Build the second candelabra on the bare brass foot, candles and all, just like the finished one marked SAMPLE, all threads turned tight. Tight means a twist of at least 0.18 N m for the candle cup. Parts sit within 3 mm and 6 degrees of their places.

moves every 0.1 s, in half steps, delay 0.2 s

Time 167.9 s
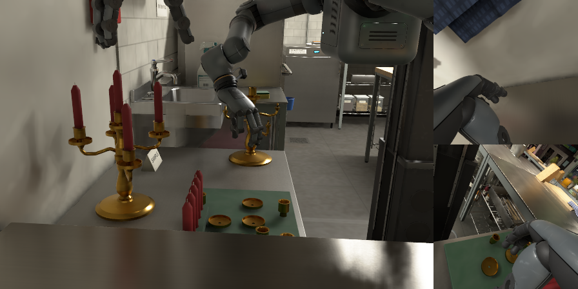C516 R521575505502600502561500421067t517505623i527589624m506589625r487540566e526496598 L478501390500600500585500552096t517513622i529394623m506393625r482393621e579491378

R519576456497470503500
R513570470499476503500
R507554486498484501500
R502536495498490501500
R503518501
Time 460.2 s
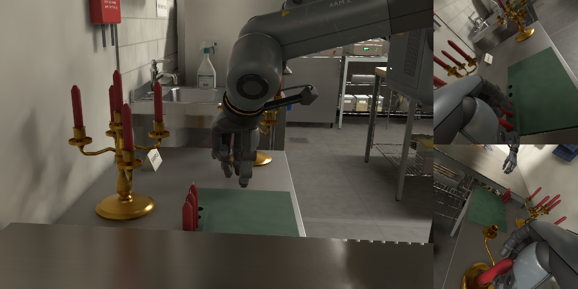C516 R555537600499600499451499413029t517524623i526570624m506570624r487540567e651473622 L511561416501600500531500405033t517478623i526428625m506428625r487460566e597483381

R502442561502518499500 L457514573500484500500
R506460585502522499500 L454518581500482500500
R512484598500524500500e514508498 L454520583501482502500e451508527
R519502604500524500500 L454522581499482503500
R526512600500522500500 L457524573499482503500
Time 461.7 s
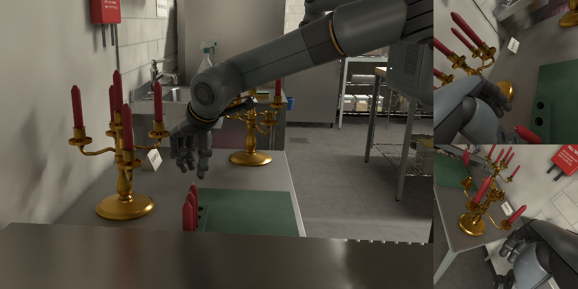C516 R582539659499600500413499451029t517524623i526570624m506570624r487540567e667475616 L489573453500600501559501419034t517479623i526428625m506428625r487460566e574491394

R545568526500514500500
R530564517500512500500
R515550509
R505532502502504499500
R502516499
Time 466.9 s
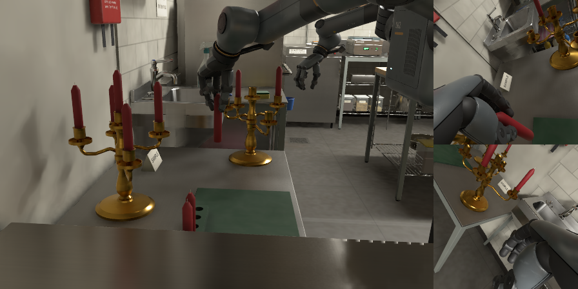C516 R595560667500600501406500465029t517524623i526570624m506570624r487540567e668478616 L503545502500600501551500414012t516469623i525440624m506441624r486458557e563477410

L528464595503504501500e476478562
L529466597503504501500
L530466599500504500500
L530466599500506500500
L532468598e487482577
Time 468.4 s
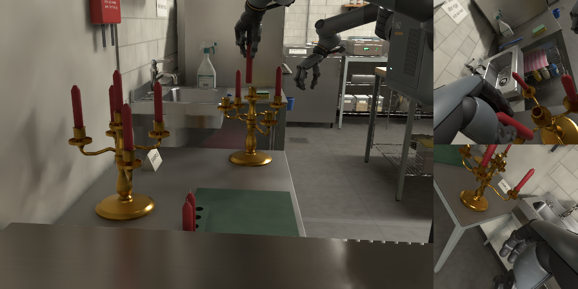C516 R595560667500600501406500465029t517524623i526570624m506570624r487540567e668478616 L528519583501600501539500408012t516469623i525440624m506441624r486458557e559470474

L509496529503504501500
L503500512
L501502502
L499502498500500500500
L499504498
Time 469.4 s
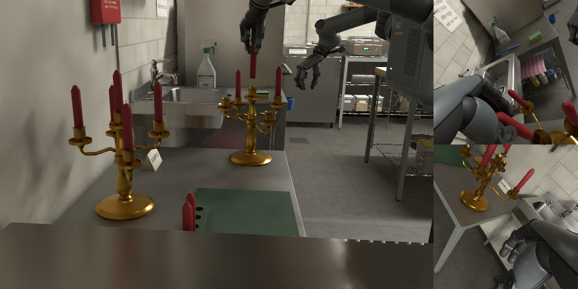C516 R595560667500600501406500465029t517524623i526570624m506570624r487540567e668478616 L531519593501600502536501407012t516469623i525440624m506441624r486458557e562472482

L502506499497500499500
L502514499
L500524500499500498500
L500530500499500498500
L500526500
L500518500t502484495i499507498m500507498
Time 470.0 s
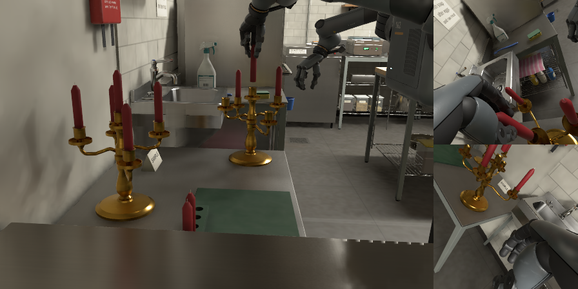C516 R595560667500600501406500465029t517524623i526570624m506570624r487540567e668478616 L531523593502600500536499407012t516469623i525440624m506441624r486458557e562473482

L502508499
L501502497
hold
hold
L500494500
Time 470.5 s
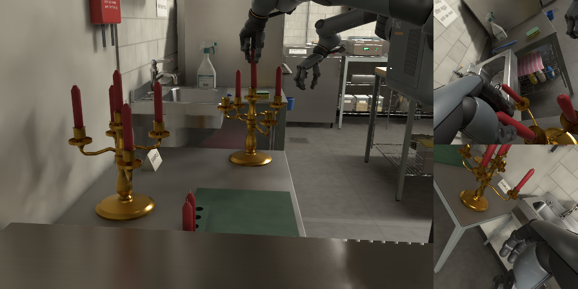C516 R595560667500600501406500465029t517524623i526570624m506570624r487540567e668478616 L531526592502600500536499407012t516469623i525440625m506440625r486458557e561475482

L498488501
L498480501
L500474500e506484504
L502470499
L502472499
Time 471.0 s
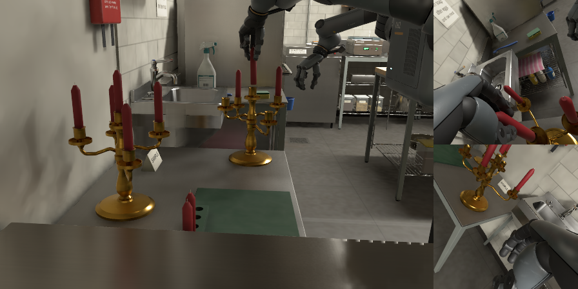C516 R595560667500600501406500465029t517524623i526570624m506570624r487540567e668478616 L531523593502600500536499407012t516469623i525440625m506440625r486458557e561475483

hold
L499498498
L499504498
hold
L500502500
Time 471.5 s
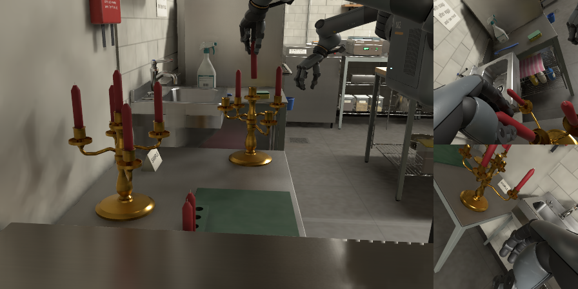C516 R595560667500600501406500465029t517524623i526570624m506570624r487540567e668478616 L531519593502600500536499407012t516469623i525440625m506440625r486458557e562472483

hold
hold
hold
L501504497502500504500
L503512497504500505500
L503520497504500505500
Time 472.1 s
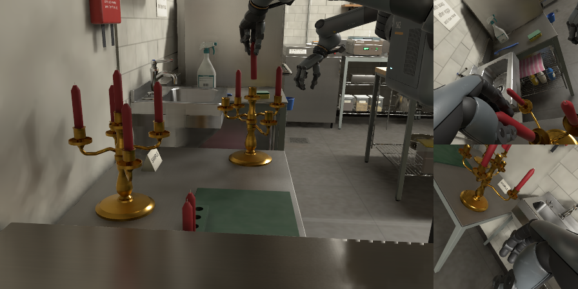C516 R595560667500600501406500465029t517524623i526570624m506570624r487540567e668478616 L531519593502600500536499407012t516469623i525440625m506440625r486458557e562472483

L502526499503500503500
L500524500
L500518500
hold
hold
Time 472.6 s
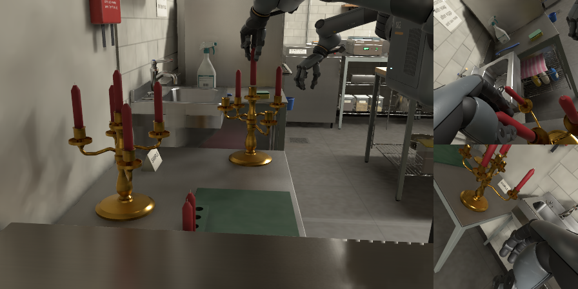C516 R595560667500600501406500465029t517524623i526570624m506570624r487540567e668478616 L531525592499600503536503407012t516469623i525440625m506440625r486458557e561473480

hold
hold
L500504500
L500508500t502485495m500508496
L502510499
L502510499501500502500
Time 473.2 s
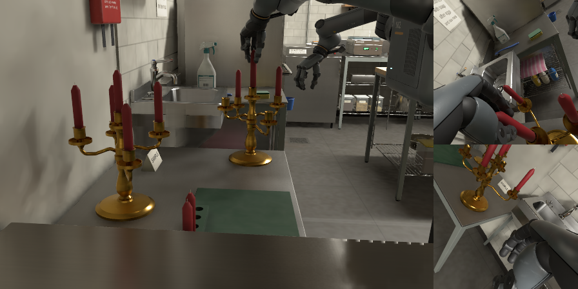C516 R595560667500600501406500465029t517524623i526570624m506570624r487540567e668478616 L531526592499600503536503407012t516469623i525440625m506440625r486458557e560474480

L499506498
hold
hold
hold
L500508500
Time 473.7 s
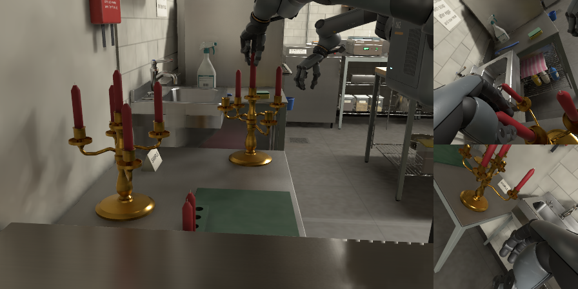C516 R595560667500600501406500465029t517524623i526570624m506570624r487540567e668478616 L531528592498600503536504407011t517468623i525440625m506440625r486458557e560475480

L502518499
L502520499
L500516500t501489497i500506498m500506497e501500502
L499510498t500496499i500502499m500502499
L499502498t500501500i500499500m500499500
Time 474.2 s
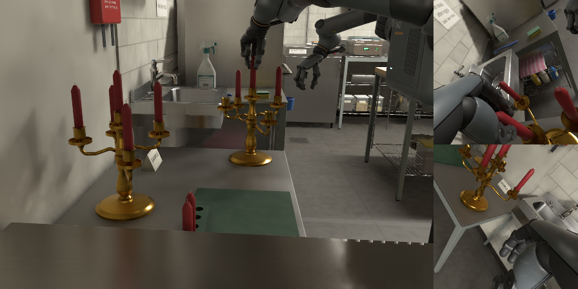C516 R595560667500600501406500465029t517524623i526570624m506570624r487540567e668478616 L531532592498600503536503407012t517469623i525440625m506440625r486458557e560476480

Lt500501500i500499500m500499500
Lt500502500i500498500m500498500
Lt500502500i500497500m500498500
Lt500506500i501493500m500493500r500501501
Lt500506500i501492500m500492500r500501505
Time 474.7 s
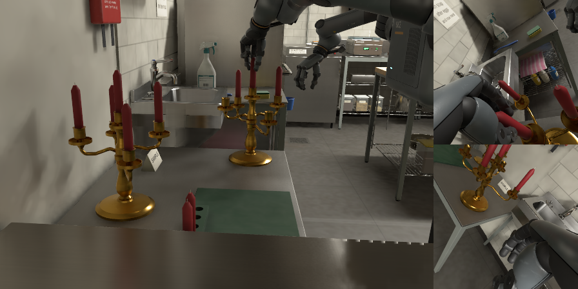C516 R595560667500600501406500465029t517524623i526570624m506570624r487540567e668478616 L531532592498600503536503407017t516471623i525437625m506438625r486458557e560476480

Lt500504500r500502506
Li500498500r500501506
Lr500501505
hold
Lr500500502
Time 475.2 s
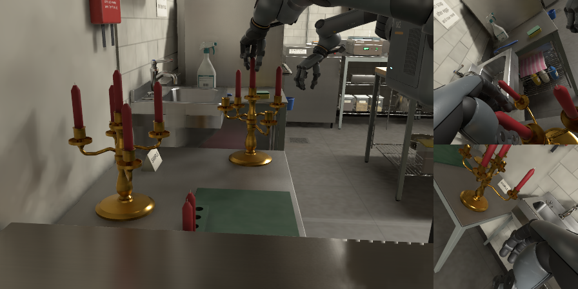C516 R595560667500600501406500465029t517524623i526570624m506570624r487540567e668478616 L531532592498600503536503407030t516477623i526430625m506430625r487460564e560476480

hold
hold
L500486500
L500472500
L499450498
L498436492500498500500t501502501i500498500m500498500
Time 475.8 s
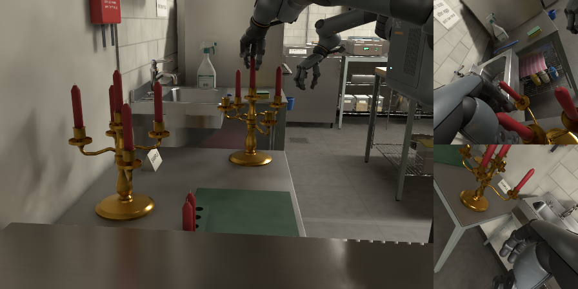C516 R595560667500600501406500465029t517524623i526570624m506570624r487540567e668478616 L531529592498600503536504407030t516477623i526430625m506430625r487460566e560475480

L491436460499496498500
L481450425499496498500t500501500e485464430
L471468403499494498500e483468411
L469484393499494498500e482480405
L468494392499496498500e485488401
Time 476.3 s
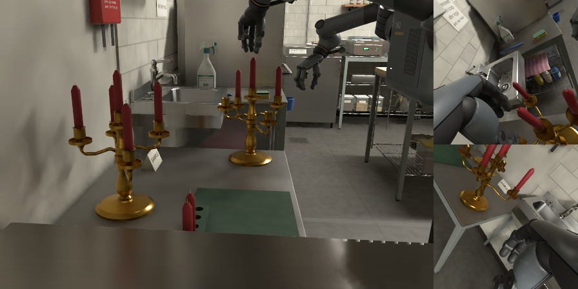C516 R595560667500600501406500465029t517524623i526570624m506570624r487540567e668478616 L527515579499600503539503408034t517478624i526428625m506428625r487460566e558467467

L469502393499496498500e492494402
L470506397499494498500
L471510394
L470514393497496499500
L469516393497496499500e514506416
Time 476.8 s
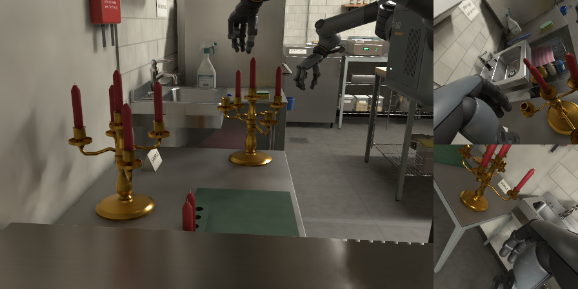C516 R595560667500600501406500465029t517524623i526570624m506570624r487540567e668478616 L519515551499600503544504410034t516478624i526428625m506428625r487460566e556466440

L469518393497496499500e520506418
L469520395499496498500e523510421
L472522396499496498500
L471522399499496498500
L470526397497494499500
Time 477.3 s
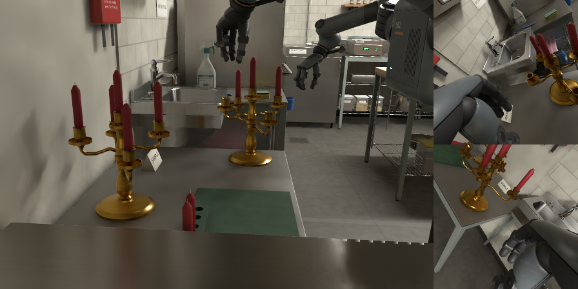C516 R595560667500600501406500465029t517524623i526570624m506570624r487540567e668478616 L510520522499600503547503412034t516478624i526428625m506428625r487460566e561469418

L471528399e531514444
L471530399499496498500e535512447
L470532401499496498500e533514452
L471536399499494498500
L472538401
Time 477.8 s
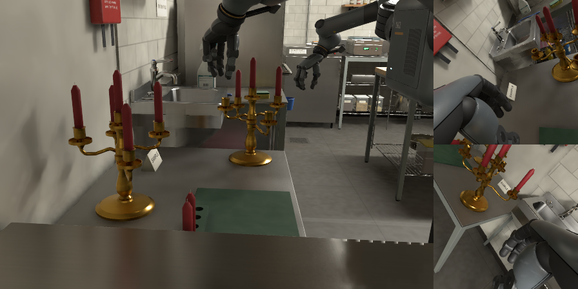C516 R595560667500600501406500465029t517524623i526570624m506570624r487540567e668478616 L502528494499600502551502414034t516478624i526428625m506428625r487460566e570473402

L472542405498496501500
L473546407498496501500
L473550409500496500500e520516477
L473556409499496498500e518518481
L476560414499496498500e511520486
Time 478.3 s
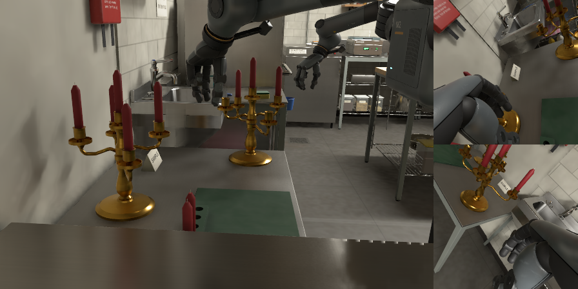C516 R595560667500600501406500465029t517524623i526570624m506570624r487540567e668478616 L496539470499600501554502416034t516478623i526428625m506428625r487460566e576478394

L477568421500496500500e505520491
L477576427498494501500e501528493
L482582438e496536495
L488580455500496500500e491534500
L491574471e489526505
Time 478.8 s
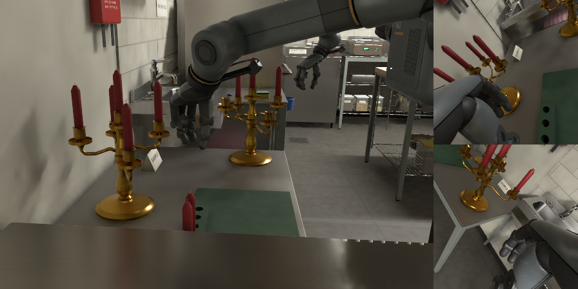C516 R595560667500600501406500465029t517524623i526570624m506570624r487540567e668478616 L489558448500600501558501418034t516478623i526428625m506428625r487460566e579484391

L495554485
L498536496
L500518500
hold
hold
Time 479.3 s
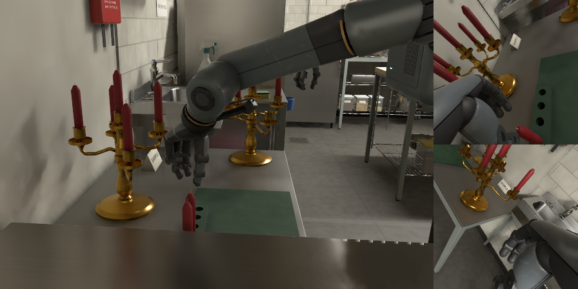C516 R595560667500600501406500465029t517524623i526570624m506570624r487540567e668478616 L488573442500600501559501419034t516478623i526428625m506428625r487460566e577491391

hold
L500510500500498500500
L500524500
L502542499
L500552500
L500552500
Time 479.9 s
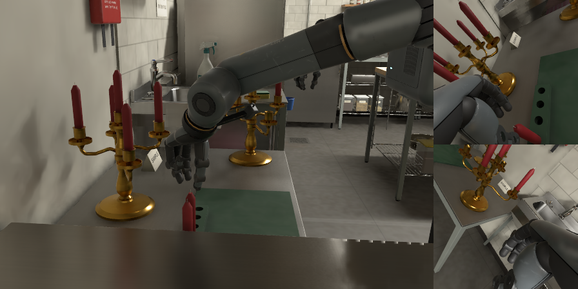C516 R595560667500600501406500465029t517524623i526570624m506570624r487540567e668478616 L488576442500600501559501420034t516478623i526428625m506428625r487460566e576492392

L500544500t500499500i500501500m500501500
L500532500
L500522500i500501500
L500510500
Lm500501500
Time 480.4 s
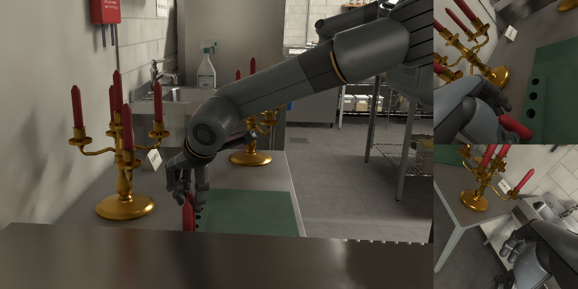C516 R595560667500600501406500465029t517524623i526570624m506570624r487540567e668478616 L488588442500600501559501420032t517478623i526429625m506428625r487460566e574499394

L500500500
Lt500495500i499506500m500506500
Lt500489500i499511500m500511500
Lt500488500i499512500m500512500
Lt500491500i499506500m500506500
Lt501499499i500502499m500502499
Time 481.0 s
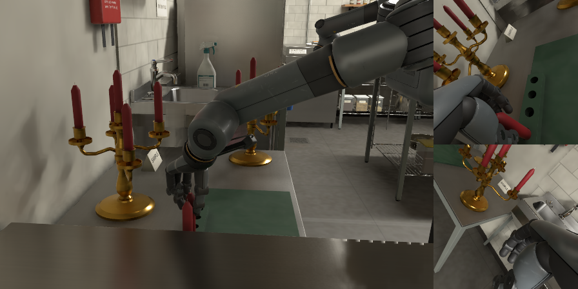C516 R595560667500600501406500465029t517524623i526570624m506570624r487540567e668478616 L488590442500600501559501420017t517471624i525437625m506437625r487460566e574500394

Lt501493497i500504498m500504497r500500499
Lt502487495i499507497m500507496r500500497
Lt502484495i499507498
Lm500507497r500500497
Lt501485496i499508498r500500497
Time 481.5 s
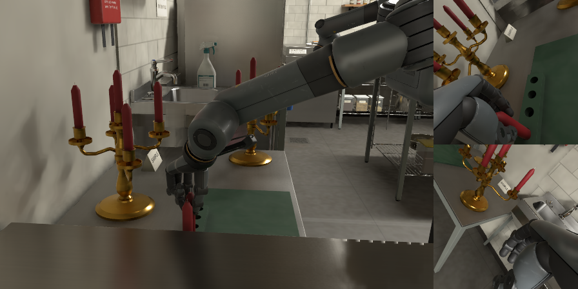C516 R595560667500600501406500465029t517524623i526570624m506570624r487540567e668478616 L488590442500600501559501420012t517469623i525440624m506440624r487460565e574500394

Lr500500497
Lr500500497
hold
L500494500r500499497
L500484500
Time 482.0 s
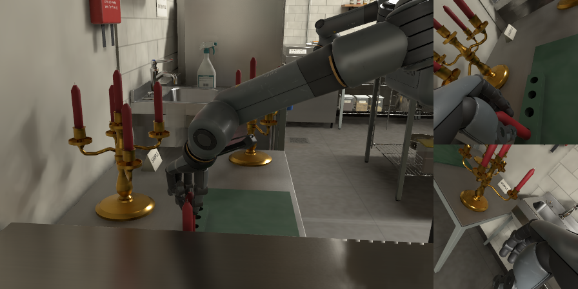C516 R595560667500600501406500465029t517524623i526570624m506570624r487540567e668478616 L488590442500600501559501420012t516468623i525440625m506440624r487460560e574500394

L500470500e503478497
Re502504499 L500454500r500499499
L502440508
L505430524
L508426545e504456500
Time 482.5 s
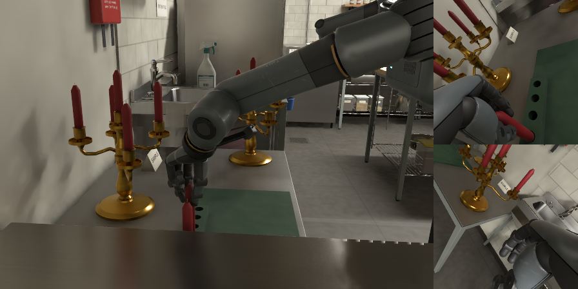C516 R595560667500600501406500465029t517524623i526570624m506570624r487540567e668478616 L488584442500600501559501420012t516468623i525440625m506440624r487459557e575496393

L510432566
L510436584
L513446591
L512450593
L512454593e476476529
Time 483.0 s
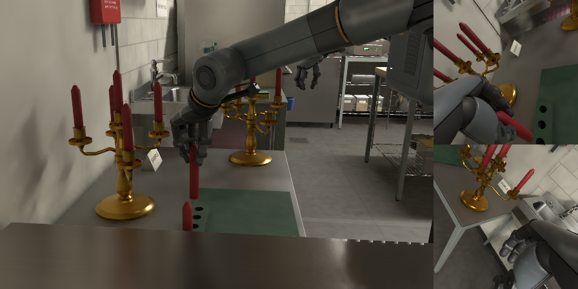C516 R595560667500600501406500465029t517524623i526570624m506570624r487540567e668478616 L490565456500600501559501420012t516468623i525440625m506440624r487458557e575487393

L515458594
L515460599
L514462597
L514462597e468484546
L514466597e467482553
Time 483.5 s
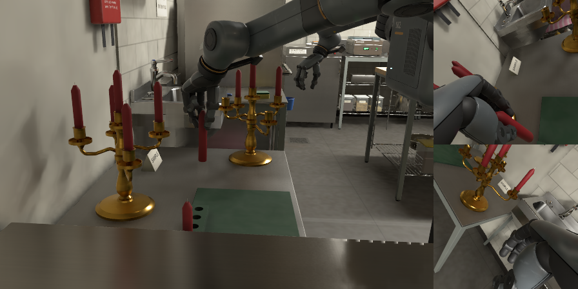C516 R595560667500600501406500465029t517524623i526570624m506570624r487540567e668478616 L494552485500600501559501419012t516468623i525440625m506440624r487458557e567481404

L514468597
L515468599
L515468599
L513470600e473486570
L514470602
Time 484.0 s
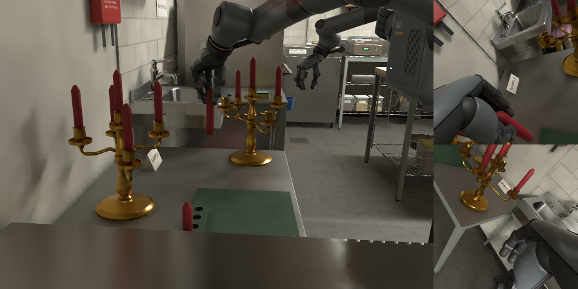C516 R595560667500600501406500465029t517524623i526570624m506570624r487540567e668478616 L497543512500600501559501419012t516468623i525440625m506440624r487458557e558478419

L516470601
L515472599
L515472599e489490582
L515474599e494490587
L516474601e499494589
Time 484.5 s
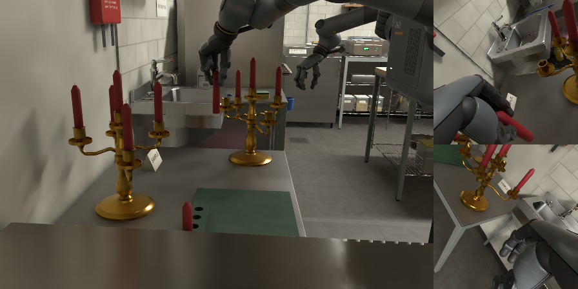C516 R595560667500600501406500465029t517524623i526570624m506570624r487540567e668478616 L501536537501600501559501419012t516468623i525440625m506440624r487458557e553476436

L516476601e503498593
L514478602e509502597
L513478600e517506598
L513480591e523508593
L513486576
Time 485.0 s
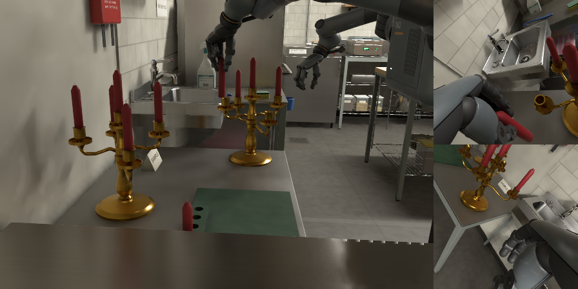C516 R595560667500600501406500465029t517524623i526570624m506570624r487540567e668478616 L505528567501600501559500419012t516468623i525440625m506440624r487458557e555475466

L509488558
L505494540
L501498522i499508497m500506498r500499499
L499502507
L499504498
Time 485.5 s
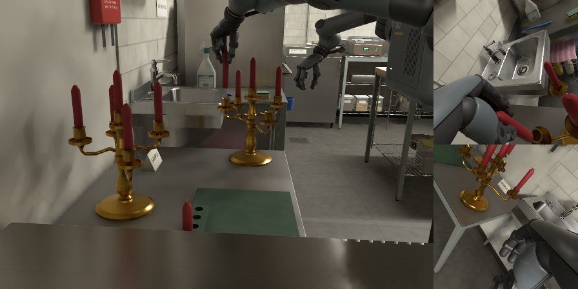C516 R595560667500600501406500465029t517524623i526570624m506570624r487540567e668478616 L508526584501600501559500419012t516468623i525440625m506440624r487458557e560478481

hold
L499502498
L500502500
hold
hold
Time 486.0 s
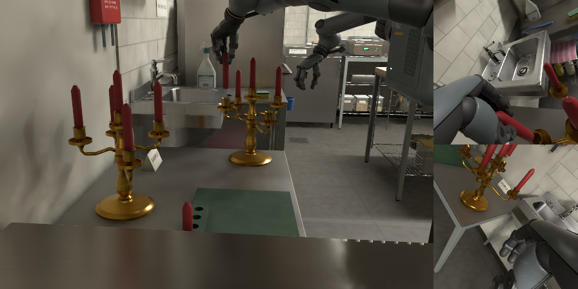C516 R595560667500600501406500465029t517524623i526570624m506570624r487540567e668478616 L507526584500600502559501419012t516468623i525440625m506439625r486457556e560478482

hold
L501506497
L504514498503500501500
L504522498
L502528499503500501500
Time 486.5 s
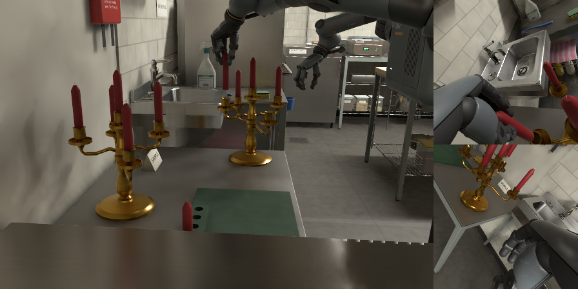C516 R595560667500600501406500465029t517524623i526570624m506570624r487540567e668478616 L508528585500600502559502419012t516468623i525440625m506439625r486457556e560479481

L500526500
L500518500
L502510499
hold
hold
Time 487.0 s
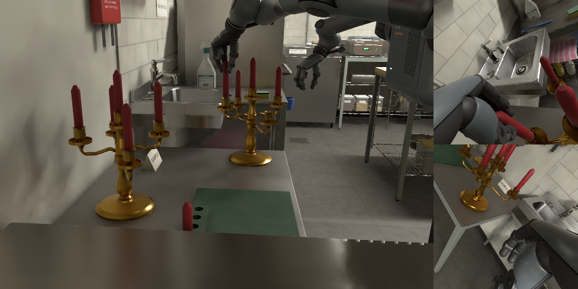C516 R595560667500600501406500465029t517524623i526570624m506570624r487540567e668478616 L508534585500600503559503420012t516468623i525440625m506439625r486457556e559481480

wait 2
L500502500
L498506501
L498510501
L500508500
L499504498
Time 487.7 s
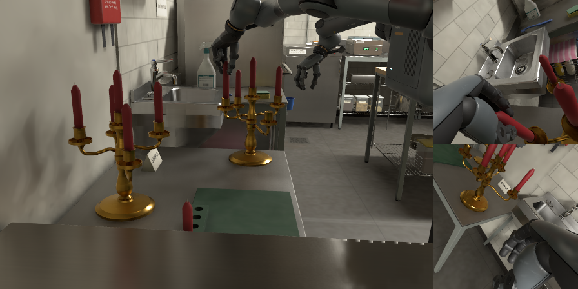C516 R595560667500600501406500465029t517524623i526570624m506570624r487540567e668478616 L508535585500600503559503419012t516468623i525440625m506439625r486457556e559482480

L499502498
hold
hold
L500508500e502498499
L500518500e501502502
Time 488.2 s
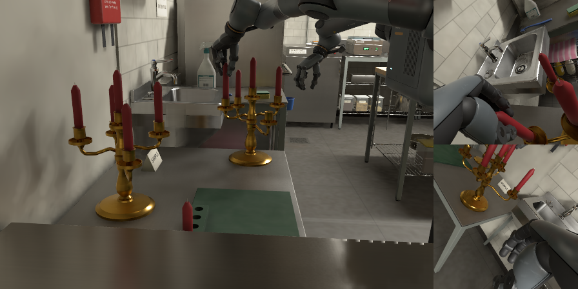C516 R595560667500600501406500465029t517524623i526570624m506570624r487540567e668478616 L508536585500600503559503419012t516468623i525440625m506439625r486457556e558482480

L502520499e498508501
L499516498t502489497i500506498m500505498e499506498
L499508498t501496499i500502499m500502499
Lt500501500i500499500m500499500
L502500499t500501500i500499500
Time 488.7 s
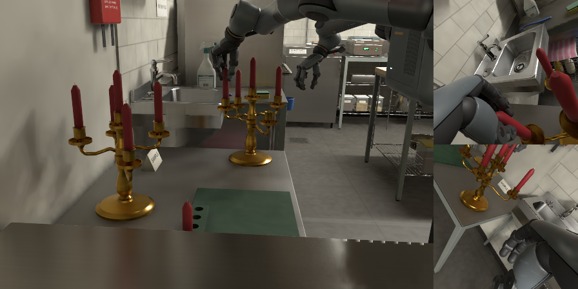C516 R595560667500600501406500465029t517524623i526570624m506570624r487540567e668478616 L508540585500600503559503419012t517468623i525439625m506439625r486457556e558483481

Lt500502500i500498500m500498500
Lt500502500i500498500m500497500
Lt500506500i501494500m500493500r500501502
Lt500506500i501493500m500493500r500501505
Lr500501506
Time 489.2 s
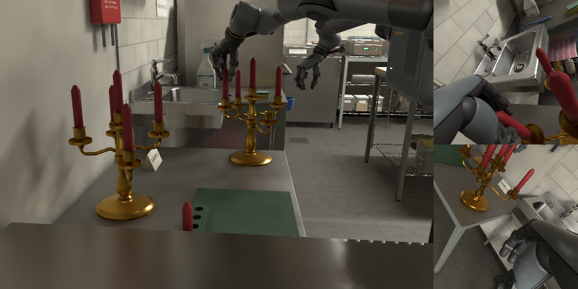C516 R595560667500600501406500465029t517524623i526570624m506570624r487540567e668478616 L508540585500600503559503419020t516472624i525435625m506435625r486457556e558483480

Lr500501505
Lr500501505
Lr500501504
Lr500501503
hold
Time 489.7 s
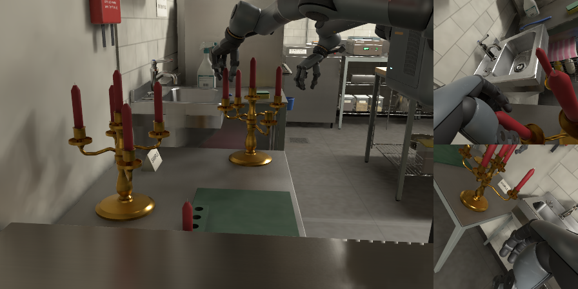C516 R595560667500600501406500465029t517524623i526570624m506570624r487540567e668478616 L508540585500600503559503419030t516477623i526430625m506430625r487459565e558483480

hold
L500488500
L500472500
L499452498
L499440494t501502500i500498500m500498500
L497440464
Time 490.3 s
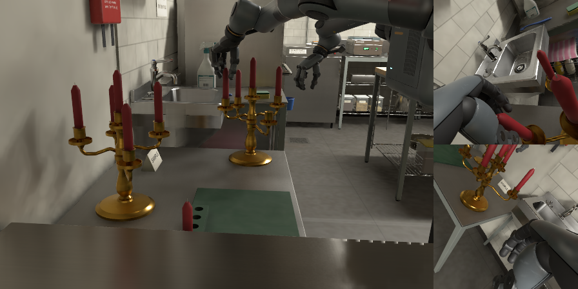C516 R595560667500600501406500465029t517524623i526570624m506570624r487540567e668478616 L508536585500600503559503420030t516477623i526430625m506430625r487460566e559481480

L492450431e480460428
L485468406e479462406
L485484395e482476398
L486496392e486486398
L486504394e492492402
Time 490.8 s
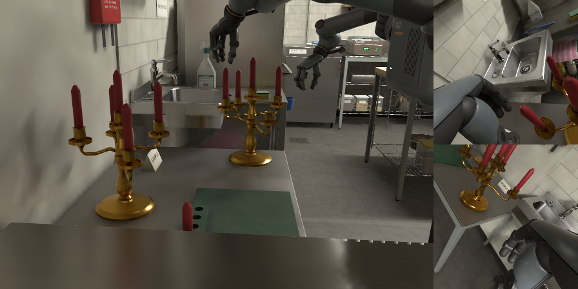C516 R595560667500600501406500465029t517524623i526570624m506570624r487540567e668478616 L506524572499600504559503420034t517479623i526428625m506428625r487460566e555473467

L486510394e500496403
L486512394e505500410
L486514394e511502414
L486516394
L486518394
